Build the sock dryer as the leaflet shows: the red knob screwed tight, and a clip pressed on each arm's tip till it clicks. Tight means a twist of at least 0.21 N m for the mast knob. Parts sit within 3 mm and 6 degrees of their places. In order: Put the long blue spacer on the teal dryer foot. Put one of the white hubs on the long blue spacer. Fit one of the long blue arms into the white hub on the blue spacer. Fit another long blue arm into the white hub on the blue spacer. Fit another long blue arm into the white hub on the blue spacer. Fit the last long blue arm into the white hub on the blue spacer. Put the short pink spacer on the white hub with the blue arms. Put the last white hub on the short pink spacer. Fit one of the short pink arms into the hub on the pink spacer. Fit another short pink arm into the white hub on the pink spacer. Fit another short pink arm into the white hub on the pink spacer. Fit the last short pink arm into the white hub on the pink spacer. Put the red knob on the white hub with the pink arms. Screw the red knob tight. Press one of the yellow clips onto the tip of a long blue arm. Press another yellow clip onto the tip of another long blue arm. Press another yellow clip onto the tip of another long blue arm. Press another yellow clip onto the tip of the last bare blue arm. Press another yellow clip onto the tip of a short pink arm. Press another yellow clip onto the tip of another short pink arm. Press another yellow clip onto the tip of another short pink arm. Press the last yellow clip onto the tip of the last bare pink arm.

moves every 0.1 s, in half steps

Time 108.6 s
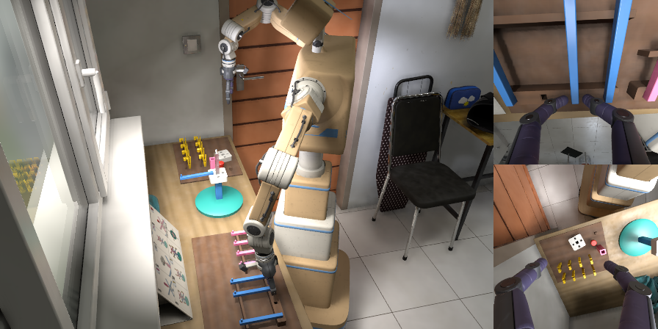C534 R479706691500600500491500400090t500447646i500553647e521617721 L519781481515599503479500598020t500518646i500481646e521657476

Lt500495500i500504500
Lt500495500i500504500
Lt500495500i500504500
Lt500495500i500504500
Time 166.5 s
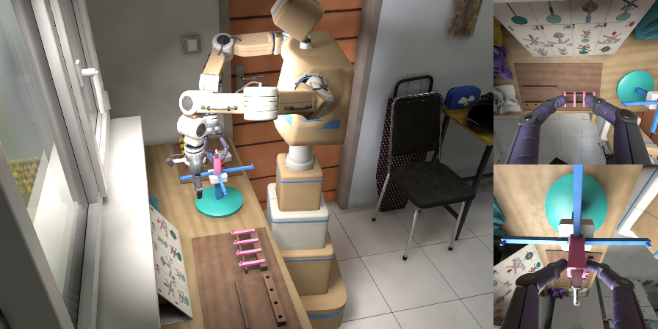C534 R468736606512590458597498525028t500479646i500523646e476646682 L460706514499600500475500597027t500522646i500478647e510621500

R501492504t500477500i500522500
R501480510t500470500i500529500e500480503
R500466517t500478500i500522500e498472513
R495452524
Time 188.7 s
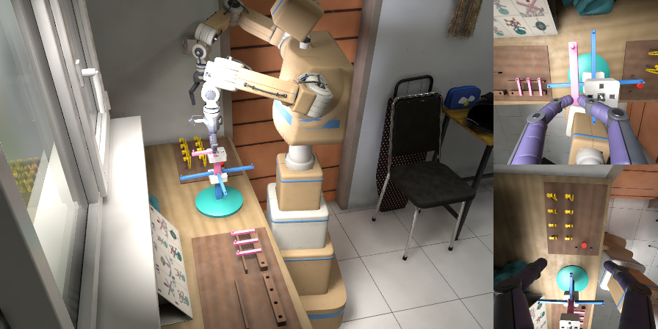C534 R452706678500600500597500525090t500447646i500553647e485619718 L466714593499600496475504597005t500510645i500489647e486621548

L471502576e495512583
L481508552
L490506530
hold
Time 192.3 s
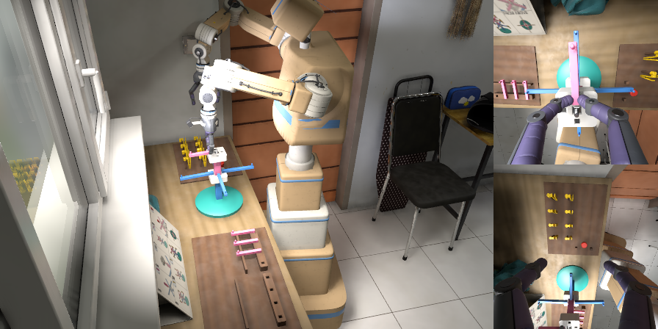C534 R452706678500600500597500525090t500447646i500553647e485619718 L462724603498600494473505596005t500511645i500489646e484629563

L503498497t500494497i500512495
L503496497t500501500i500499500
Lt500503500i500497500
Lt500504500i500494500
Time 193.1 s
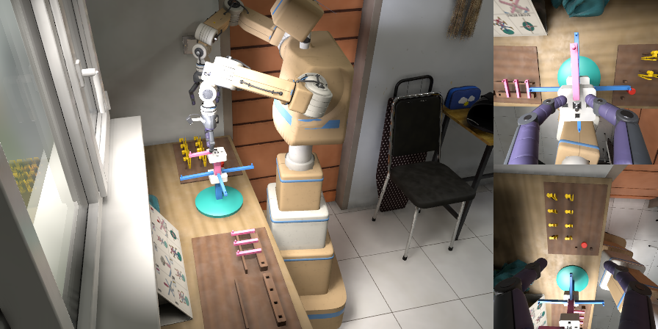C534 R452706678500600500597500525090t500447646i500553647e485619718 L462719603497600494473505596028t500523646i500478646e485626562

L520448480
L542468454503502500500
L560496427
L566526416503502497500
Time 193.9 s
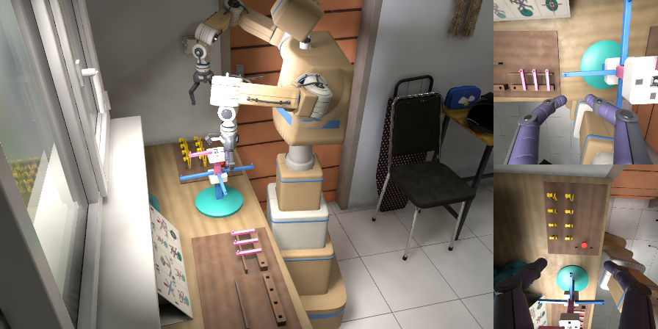C534 R452706678500600500597500525090t500447646i500553647e485619718 L484728575498600497475503597028t500523646i500478647e486629534

L558578424501502499500
L555578427501502499500
L555580427
L550580429500502500500e536580428
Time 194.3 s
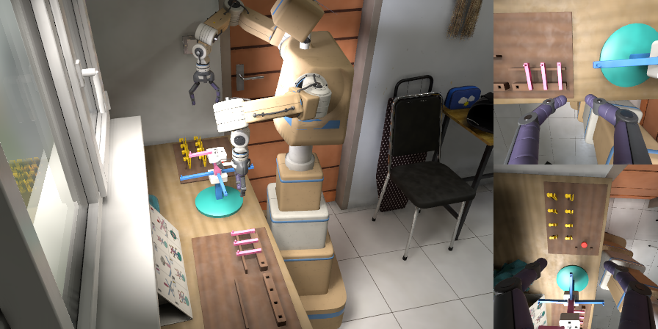C534 R452706678500600500597500525090t500447646i500553647e485619718 L494745560499600498476502597028t500523646i500478647e489642521

L550584429503502500500e559594415
L548582428503502500500e573586415
L545580428e577568425
L539572434501502501500e579554437
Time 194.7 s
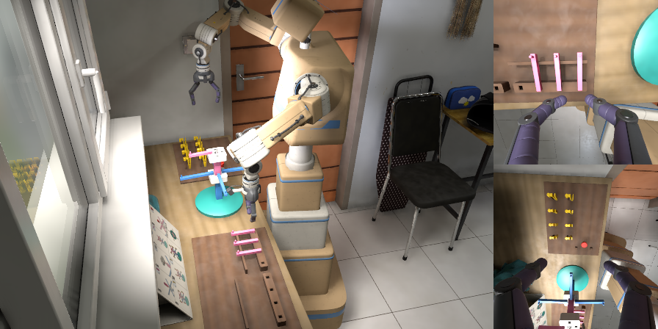C534 R452706678500600500597500525090t500447646i500553647e485619718 L503763545500600499477501597028t500523646i500478647e503659504

L532560444503504500500e571540450
L523542458e550522468
L515526472e530510482
L509512486e514506495
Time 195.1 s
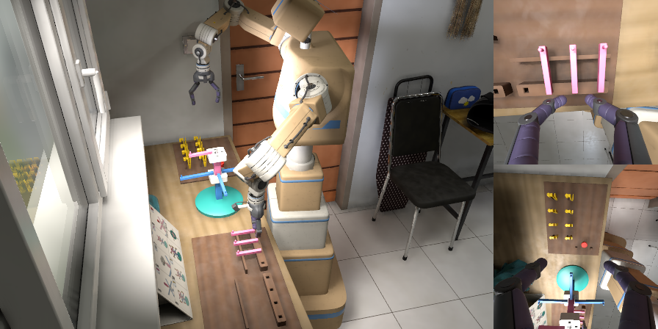C534 R452706678500600500597500525090t500447646i500553647e485619718 L508771537500600500479500598028t500523646i500478647e514664496

Le504502499
hold
hold
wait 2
L500496506
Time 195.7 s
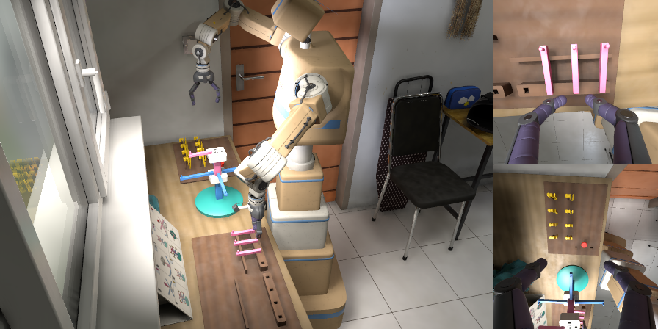C534 R452706678500600500597500525090t500447646i500553647e485619718 L508772537500600500479499598028t500523646i500478647e515665495

hold
L501496504
hold
hold
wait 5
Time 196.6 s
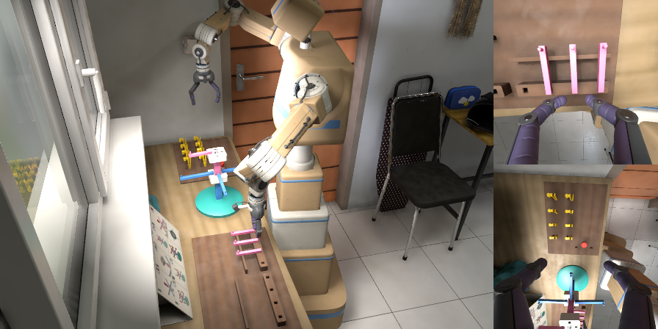C534 R452706678500600500597500525090t500447646i500553647e485619718 L508771537500600501479499598028t500523646i500478647e514665496

L500508500
L500520500
L500530500499502499500
L500536500
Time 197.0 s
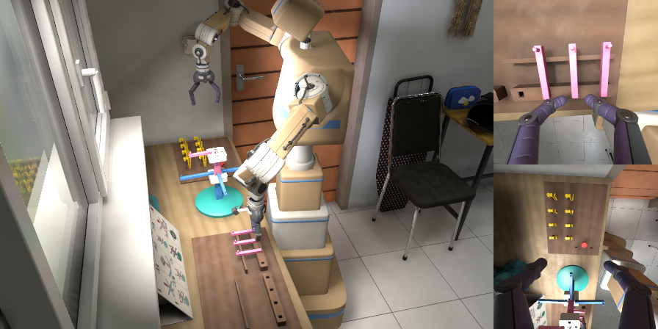C534 R452706678500600500597500525090t500447646i500553647e485619718 L507777537501600500480500598028t500523646i500478647e514667497

L501532499
L501522501
L503510500
L501502501
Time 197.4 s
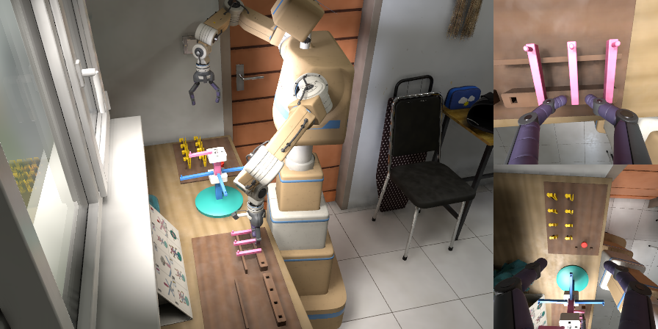C534 R452706678500600500597500525090t500447646i500553647e485619718 L507781537501600500480500598028t500523646i500478647e513671499

hold
hold
Lt500496500i500505500
hold
Lt500496500i500505500
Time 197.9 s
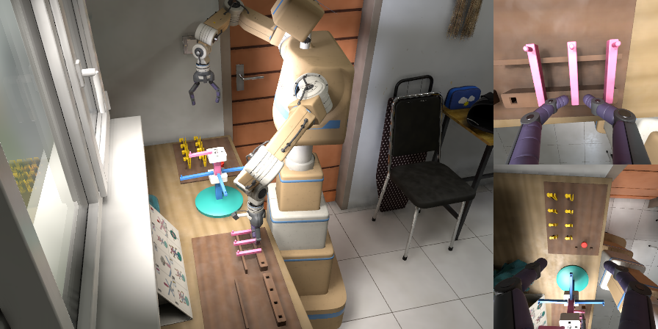C534 R452706678500600500597500525090t500447646i500553647e485619718 L507781537500600500480500598021t500519646i500482647e513671499

Lt500496500i500505500
Lt500496500i500505500
Lt500496500i500505500
Lt500496500i500505500
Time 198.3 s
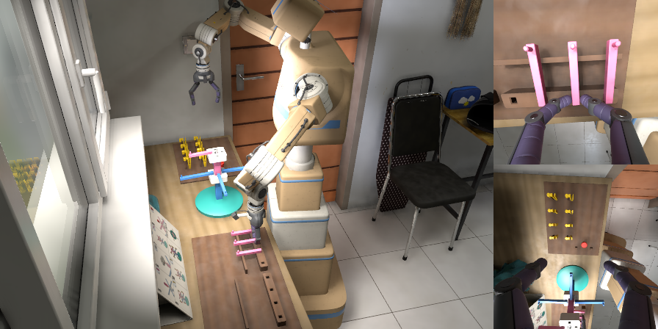C534 R452706678500600500597500525090t500447646i500553647e485619718 L507781537500600500480500598011t500515646i500487647e513671499

Lt500496500i500505500
Lt500501500i500502499
Lt500489495i500519491
Lt500477488i500535478
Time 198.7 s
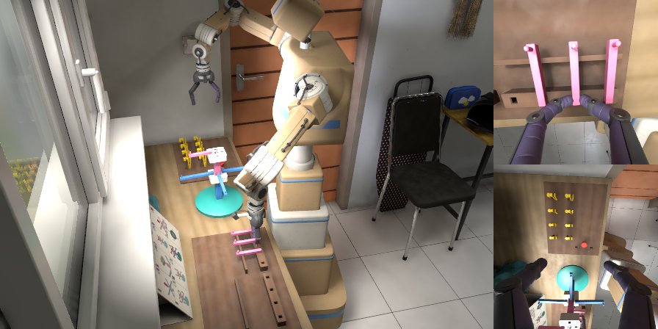C534 R452706678500600500597500525090t500447646i500553647e485619718 L507781537500600500480500598007t500513645i500489646e513671499

Lt500469480i500543467
L503494503t500470481i500542468
L503484503i500543468
L501474501
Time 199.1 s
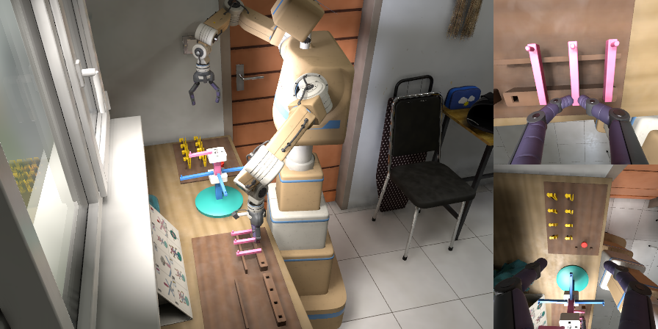C534 R452706678500600500597500525090t500447646i500553647e485619718 L507779537500600500480500598005t500511644i500490646e513670498

L501466501t500471483
L501464501
L501464501
L501464501500498500500
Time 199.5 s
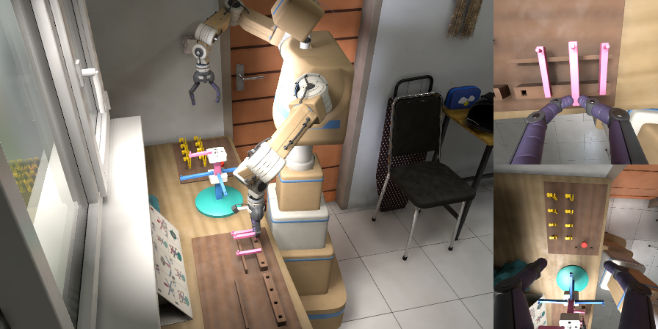C534 R452706678500600500597500525090t500447646i500553647e485619718 L507772537500600500480500598005t500511644i500490646e514666496

L500460506500494500500
L496454513499486501500
L485436528497466500500
L477420542499446499500
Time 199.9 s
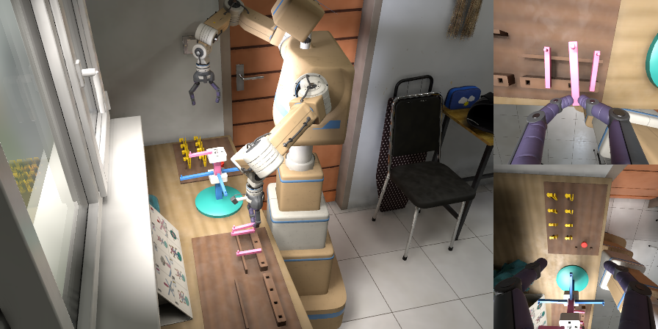C534 R452706678500600500597500525090t500447646i500553647e485619718 L505761541500600500463500593005t500511644i500490646e512662496

L465408553499430499500
L457402562497424500500e426440556
L452398566496424499500e421424571
Re499502499 L450398569496428499500e430410577
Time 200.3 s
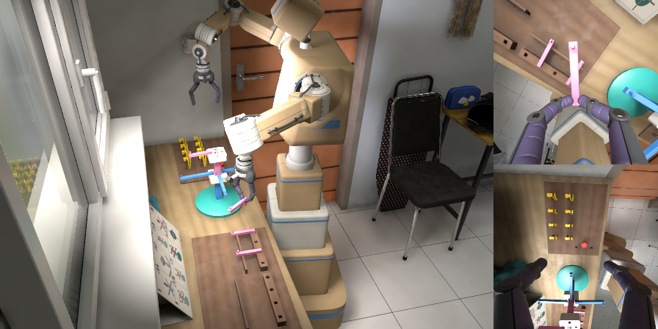C534 R452706678500600500597500525090t500447646i500553647e485619718 L496741553500600499421501561005t500511644i500490646e499650506

L448406573497434497500e444404580
L444410577497436497500e455408583
L442418584499440499500e465420587
L442428593500444497500e472432592
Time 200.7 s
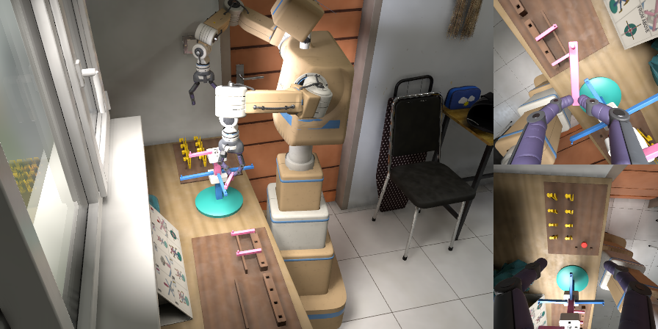C534 R452706678500600500597500525090t500447646i500553647e485619718 L484724570501600497402502522005t500511644i500490646e490631523

L444442600500448497500e475454597
L445454604500450500500e477474600
L453470601500456500500
L463482589500462500500e488496588
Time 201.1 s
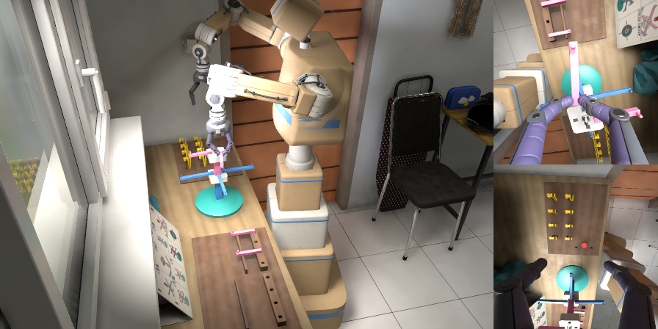C534 R452706678500600500597500525090t500447646i500553647e485619718 L473716591504600498401504487005t500511644i500490646e485624543

L475490566500472500500e495494572
L484494541501482501500e499494545
L493496518e500498520
hold
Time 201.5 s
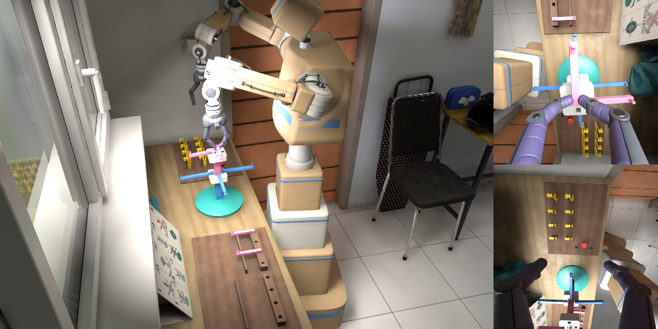C534 R452706678500600500597500525090t500447646i500553647e485619718 L470715599504600498403503476005t500511644i500490646e485623554

hold
hold
L503498500
hold
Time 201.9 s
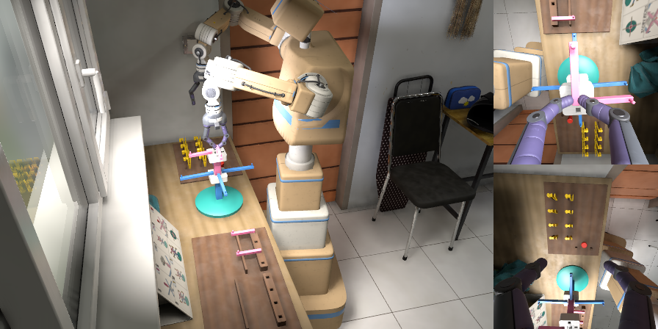C534 R452706678500600500597500525090t500447646i500553647e485619718 L470715599504600498403503476005t500511644i500490646e485623554

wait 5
L503500497500498500500
L503504497499496499500
L504508496499494499500
L504510496499494499500
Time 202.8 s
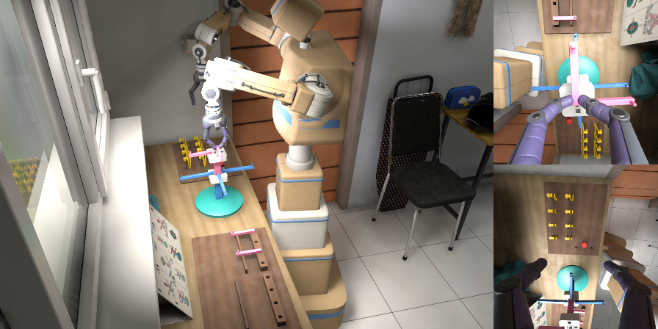C534 R452706678500600500597500525090t500447646i500553647e485619718 L470717599505600498403504474005t500511644i500490646e485624554

L501510496
L503508497
L504508499
L504510499
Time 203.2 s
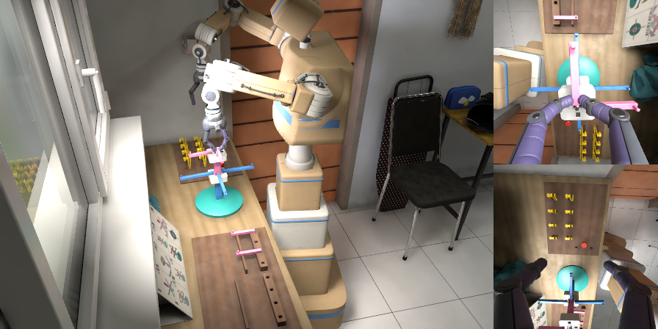C534 R452706678500600500597500525090t500447646i500553647e485619718 L470719598505600497404504473005t500511644i500490646e484626554

L503510497
L503508497
L503508497
L501510499
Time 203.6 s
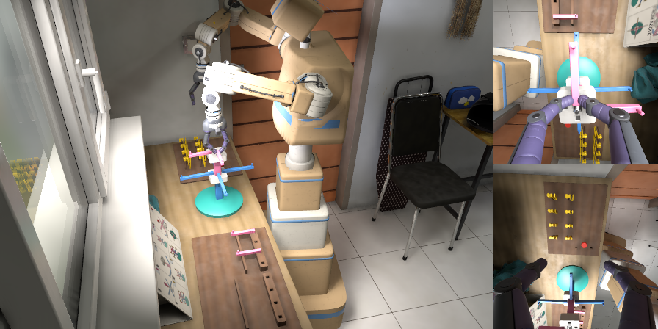C534 R452706678500600500597500525090t500447646i500553647e485619718 L470721598505600497404504473005t500511644i500490646e484627555

L501510499
L503510497
L503508497
hold
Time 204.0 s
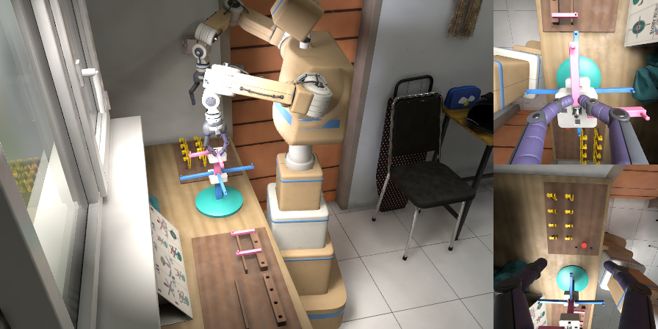C534 R452706678500600500597500525090t500447646i500553647e485619718 L470724598505600497404504473005t500511644i500490646e483629555

hold
Lt500481490i500531481
L503498497t500495498i500508497
Lt500501500i500499500
Lt500503500i500497500
L504498499t500507500i500493500
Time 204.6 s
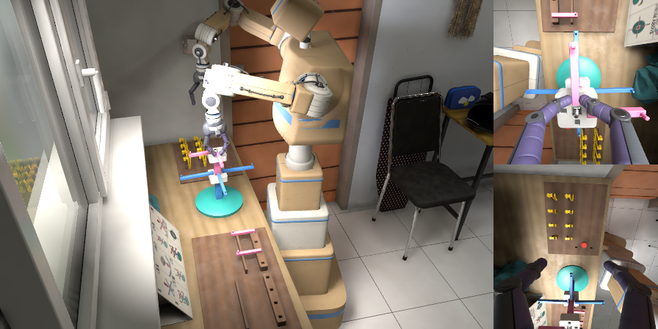C534 R452706678500600500597500525090t500447646i500553647e485619718 L470724598505600497404504473010t500513645i500487646e483629555

L503494500t500510501i500490500
L501478499t500509501i500492500
L503462497t500503501i500496500
L509448489500508500500
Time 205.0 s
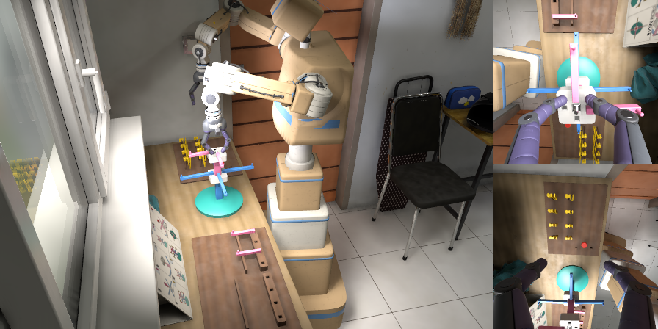C534 R452706678500600500597500525090t500447646i500553647e485619718 L470720598505600497404504473028t500523646i500479646e484627554

L520442475500520500500
L540452447501544501500
L559468420501566501500e525458420
L569498402501580501500
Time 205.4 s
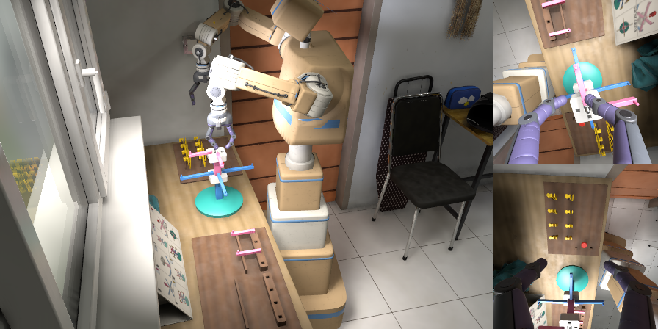C534 R452706678500600500597500525090t500447646i500553647e485619718 L477711589502600497400502501027t500522646i500479646e488618543

L571526401500584500500
L562556412500578500500
L555580424501572499500
L548596437501564499500
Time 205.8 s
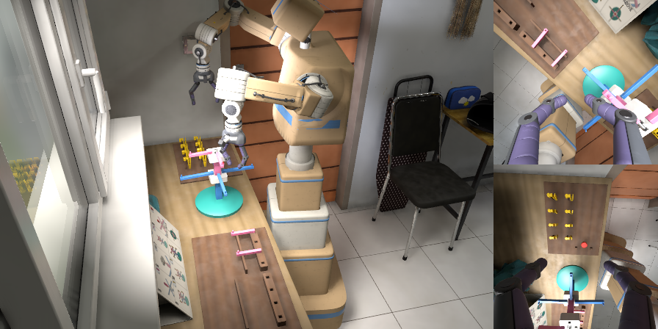C534 R452706678500600500597500525090t500447646i500553647e485619718 L489721570500600497416502555027t500522646i500479646e490623527

L540604447500558500500
L536608454501552501500
L536612457501550501500e512608455
L536614459501548501500e528620448
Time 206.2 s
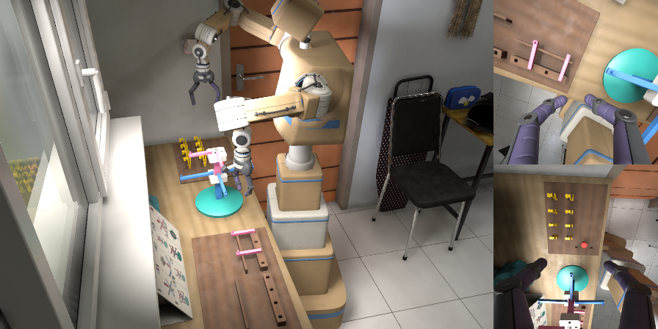C534 R452706678500600500597500525090t500447646i500553647e485619718 L496745560500600498444501583027t500522646i500479646e491643518

L534608461501544501500e542612448
L532598464501540501500e550596454
L530584468501536501500e547574462
L523560478501528501500e534548478
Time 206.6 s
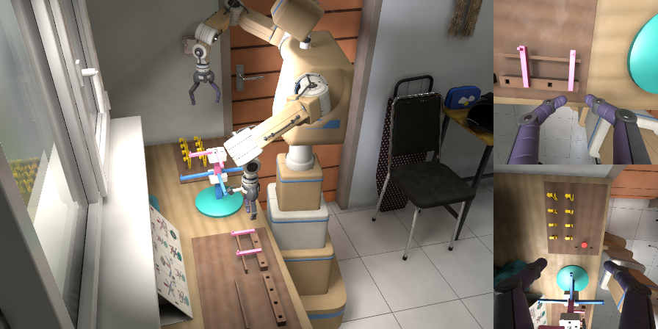C534 R452706678500600500597500525090t500447646i500553647e485619718 L503766552500600499470501595027t500522646i500479646e499663509

L516540485501520501500e526530483
L507518493e517516489
Le507506496
L501498501
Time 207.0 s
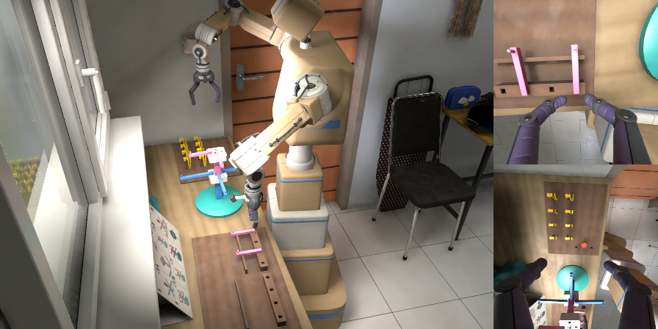C534 R452706678500600500597500525090t500447646i500553647e485619718 L505771550500600500479500598027t500522646i500479646e503668507

hold
hold
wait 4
L500508503
L500520503500502500500
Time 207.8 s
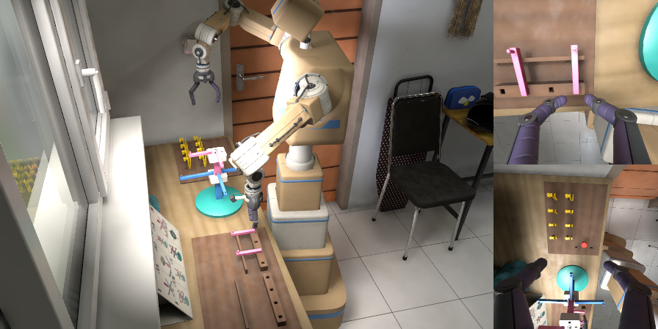C534 R452706678500600500597500525090t500447646i500553647e485619718 L504772550500600500479500598027t500522646i500479646e503668507

L500530503
L501536501
L501534501
L501524501
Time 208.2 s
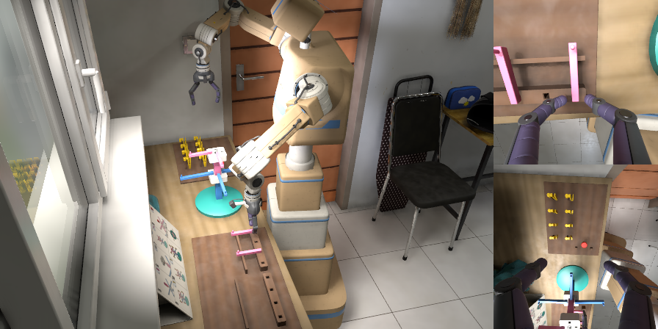C534 R452706678500600500597500525090t500447646i500553647e485619718 L504779550500600500479500598027t500522646i500479646e504673509

L501510501
L503502500
hold
hold
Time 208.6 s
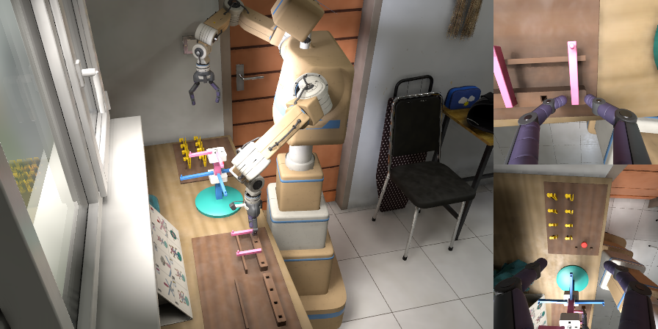C534 R452706678500600500597500525090t500447646i500553647e485619718 L504781550500600500479500598027t500522646i500479646e504674509

Lt500495500i500504500
hold
Lt500495500i500504500
Lt500495500i500504500
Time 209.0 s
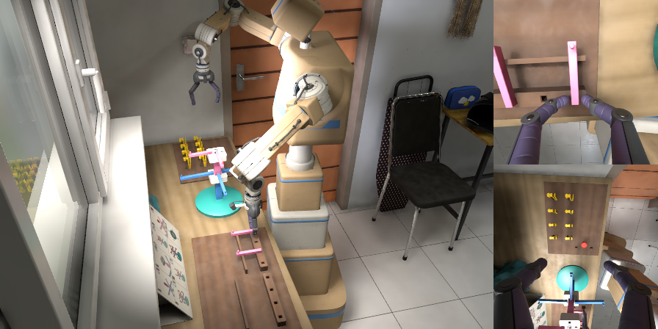C534 R452706678500600500597500525090t500447646i500553647e485619718 L504781550500600500479500598018t500516646i500482646e504674509

Lt500495500i500504500
Lt500495500i500504500
Lt500495500i500504500
Lt500497500i500505500
